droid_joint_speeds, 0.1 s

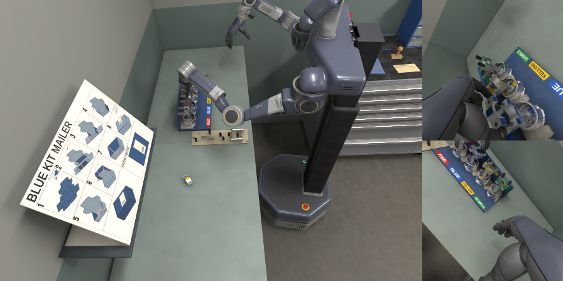R joints 74 81 -56 97 86 -103 -6, 421 -367 242, -24 -11 -97, 87 41 -26, 96, tips 15 -12 123, 21 106 124, 4 106 125, -13 107 122, -28 104 102. L joints 3 73 -43 49 64 -75 -55, 655 -20 163, 25 5 -97, -16 99 1, 35, tips 15 -12 124, 15 -80 125, 7 -45 63, -10 -43 56, -22 -42 51. Torso joints 591. Base. Camera 233 1035 1074, 19 -61 -77, -98 -19 -9

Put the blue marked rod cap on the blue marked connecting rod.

[0.00, 0.00, 0.00, 0.00, 0.00, 0.00, 0.00, 0.00, 0.000, 0.000, 0.000, 0.000, 0.000, 0.000, 0.000, 0.000, 0.000, 0.000, 0.000, 0.000, 0.000, 0.000, 0.000, 0.01, -0.06, -0.01, 0.01, -0.02, 0.04, -0.02, 0.79, 0.000, 0.000, 0.000, 0.000, 0.000, 0.000, 0.000, 0.000, 0.000, 0.000, 0.000, 0.000, 0.000, 0.000, 0.000, 0.000, 0.000, 0.000, 0.00]
